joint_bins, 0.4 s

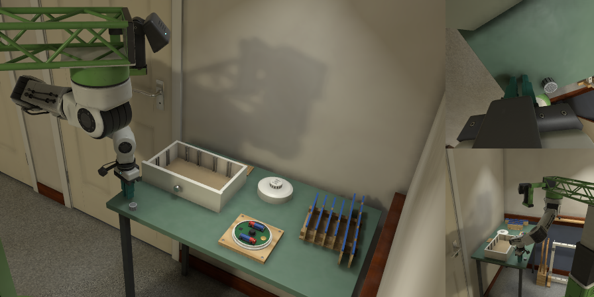R joints -130 84 132 119 -61 -58 -30, 390 268 841, 1 0 -100, 50 -87 0, 13. Torso joints 519. Base. Camera 326 -1011 1826, 27 81 -52, 96 -28 6

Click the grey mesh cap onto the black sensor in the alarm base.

126 135 120 153 129 115 110 104 128 128 128 128
